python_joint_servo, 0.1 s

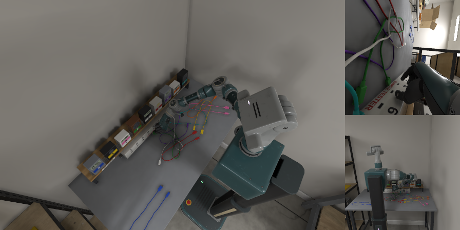R joints 66 39 -105 75 -20 36 12, 567 -37 56, 59 49 -64, -63 77 0, 18, tips 15 24 125, 15 70 125, 6 43 74, -10 40 66, -21 39 60. Torso joints 809. Base. Camera 120 353 1119, 34 -44 -83, -79 -61 0
arm.servo_j([1.158, 0.683, -1.835, 1.301, -0.347, 0.623, 0.201])
arm.gripper.move(0.018)
arm.move_thumb(0.015, 0.024, 0.125)
arm.move_index(0.015, 0.070, 0.125)
arm.move_middle(0.006, 0.043, 0.074)
arm.move_ring(-0.010, 0.040, 0.066)
arm.move_little(-0.021, 0.039, 0.060)
torso.move(0.809)
base.move(0.000, 0.000, 0.000)

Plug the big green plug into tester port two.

arm.servo_j([1.105, 0.656, -1.811, 1.252, -0.334, 0.621, 0.170])
arm.gripper.move(0.016)
arm.move_thumb(0.015, 0.026, 0.125)
arm.move_index(0.015, 0.069, 0.125)
arm.move_little(-0.021, 0.039, 0.059)
